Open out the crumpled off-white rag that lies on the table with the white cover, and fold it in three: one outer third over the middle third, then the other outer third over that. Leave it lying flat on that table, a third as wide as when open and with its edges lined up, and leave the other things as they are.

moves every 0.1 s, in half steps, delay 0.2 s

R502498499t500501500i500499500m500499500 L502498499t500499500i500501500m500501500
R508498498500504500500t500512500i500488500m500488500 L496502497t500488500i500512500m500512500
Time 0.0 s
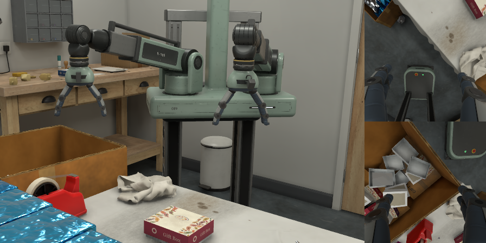C513 R419574593500600500599500516126t500425646i512574647m488574647e434519612 L545571562500600500401500484126t500575645i512426647m488426647e551515586

R519500497500510500500 L488510495500498500500i500512500m500512500
R530500493500518500500t500511499i500489499m500489499 L477520492500496500500t500489500i500511500m500511500
R543502490500524500500t500507499i500490499m500490499 L471528489500494500500t500493499i500511499m500511499
R551502488500530500500t500506500i500489500m500489500 L465534485500492500500t500494500i500511500m500511500
R557504487500534500500t500506500i500488500m500488500 L461538483500492500500t500494500i500511500m500511500
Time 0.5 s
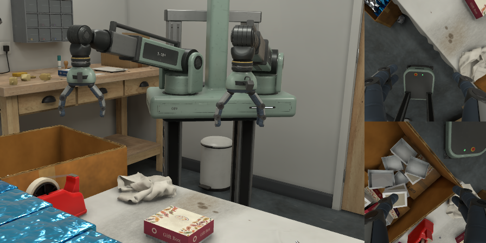C513 R421575593500600500599500512107t500437646i512561647m488561647e436519612 L543573562500600500401500483108t500563646i512438647m488438647e550516585

R559504486500536500500t500506500i500488500m500488500 L455540481500492500500t500494500i500512500m500512500
R560504485500536500500t500507500i500488500m500488500 L455540481500492500500t500493500i500512500m500512500
R562502484500536500500t500508500i500488500m500488500 L455542481498492501500t500492500i500512500m500512500
R562502484500536500500t500509500i500488500m500488500 L455542481498492501500t500491500i500512500m500512500
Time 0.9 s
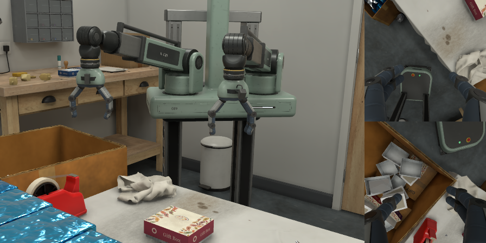C513 R429575591500600500600500494086t500445646i512548647m488548647e443520611 L537579559501600500402501479088t500556646i512451647m488451647e544521583

R562504484500538500500t500509500i500488500m500488500 L454542482499492503500t500491500i500512500m500512500
R560504485500538500500t500509500i500488500m500488500 L455542481501490502500t500491500i500512500m500512500
R560508485500538500500t500509500i500489500m500489500 L454542482498490501500t500491500i500505500m500505500
R559510486500538500500t500511500i500495500m500495500 L454542482498490501500t500489500i500505500m500505500
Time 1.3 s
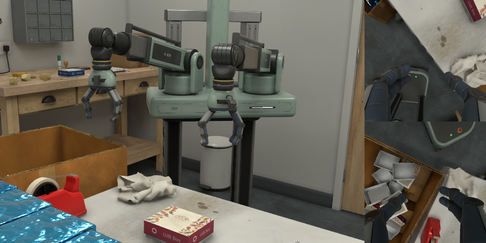C513 R439576588500600500597500474063t500454646i512534647m488534647e451520609 L530586556500600500403500475064t500546646i512465647m488465647e538527580

R557514487499536498500t500512500i500496500m500496500 L455540484496490502500t500488500i500504500m500504500
R553518489499536498500t500512500 L455538484495490503500t500495500i500501500m500501500
R552520490499536498500t500504499i500496499m500496499 L454538487495488503500t500491498i500509498m500509498
R551522488500538500500t500513496i500487497m500487497 L454538487495488503500t500495500i500501500m500501500
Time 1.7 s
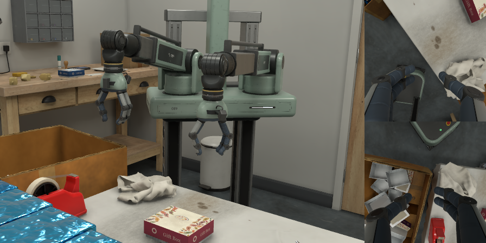C513 R448578586500600500589501454042t500466646i512525647m488525647e459522608 L522593553500600499405500469044t500534646i512473647m488473647e531533577

R549524489500538500500t500506499i500496499m500496499 L456538486495486503500t500490497i500507498m500507498
R549524489500538500500t500514497i500492498m500492498 L456538486493488504500t500500501i500498501m500498501
R549524489500538500500t500498502i500506502m500506502 L456538486493488504500t500501501i500497501m500497501
R549524489500536500500t500496502 L457538487493488504500i500496501m500496501
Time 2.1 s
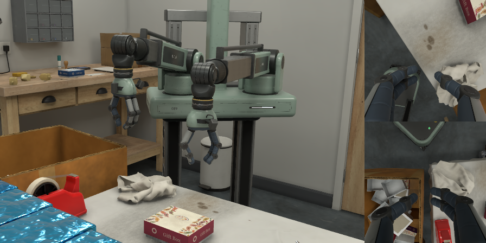C513 R456582584500600500578500437021t500478643i512517645m488517645e465525607 L515599551499600497407497463032t500526645i512477646m488477646e526538576

R547524490500536500500 L457538487495488503500
R544522489500534500500 L458534489495488503500
R539520492500530500500 L462530489495490503500
R535516492500526500500 L470526491495490503500
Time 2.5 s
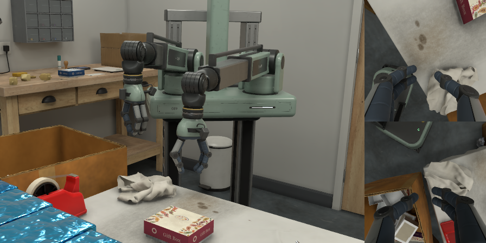C513 R464586582500600500563501423027t500477645i512521647m488521647e471528605 L508606548497600493410495457035t500527646i512475647m488475647e520544575

R525512495500518500500 L478518494
hold
L495502498
R503498501497502499500
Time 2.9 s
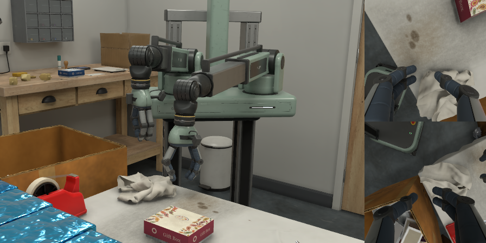C513 R469589581500600501551501414029t500476646i512522647m488522647e476531604 L502610547496599490412492452036t500527646i512474647m488474647e515548575

hold
hold
R502498499500500500500
hold
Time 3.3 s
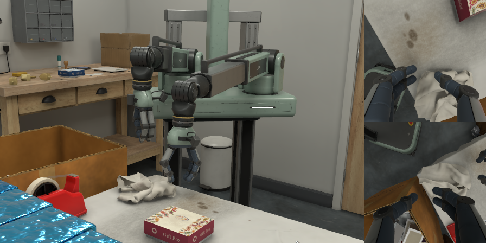C513 R470590581500600500549500413029t500476646i512522647m488522647e476531605 L501611547496599490413492452036t500527646i512474647m488474647e515548575

hold
hold
R503496501 L503496501
hold
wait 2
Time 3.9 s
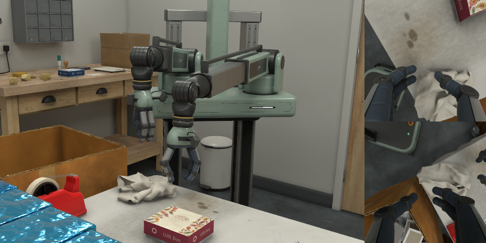C513 R470590580500600500549500413029t500476646i512522647m488522647e476531605 L501611547496599490413492452036t500527646i512474647m488474647e515548575

Lt500498500i500501500m500501500
R498498501 L497496499498508501500t500496499i500503500m500503500
R495498503 L493494499496518500500t500485495i500511497m500511497
R489498506 L488492500493530499500t500494498i500504499m500504499
R488498507 L485492501492540498500t500485495i500511497m500511497
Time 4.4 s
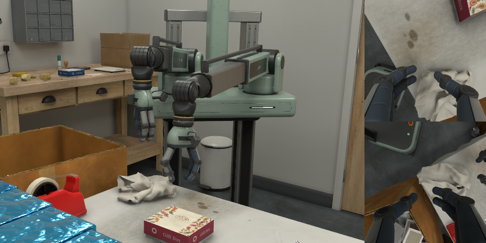C513 R470589580500600500549500413029t500476646i512522647m488522647e476531605 L501610547496599490412492453033t500525646i512475647m488475647e515548575

R486496508 L484490500490546499500t500500501i500501500m500501500
R486496508 L482490501490548499500t500492498i500507498m500507498
R485496510 L482488501488550500500t500509504i500495502m500495502
R485496510 L482490501487550498500
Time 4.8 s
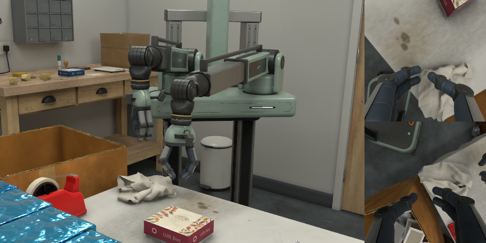C513 R468589581500600500549500413029t500476646i512522647m488522647e475531605 L499610546495599487405491470011t500512642i512485644m488485644e514548577

R485496510 L482490501487550498500
R484496509 L481490499489550497500
R484496509 L481488499490550499500
R486498508 L481488499490550499500
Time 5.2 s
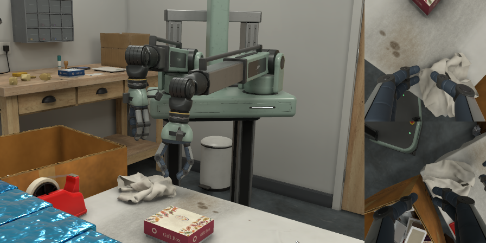C513 R466589583500600500549500413029t500476646i512522647m488522647e473531607 L496608546491598482400491498022t500520645i512481646m488481646e513547579

R486498508 L481490499487550498500
R486498508 L481492499486550496500
R486498508 L481494499485550494500
R486498508 L480496497486548492500
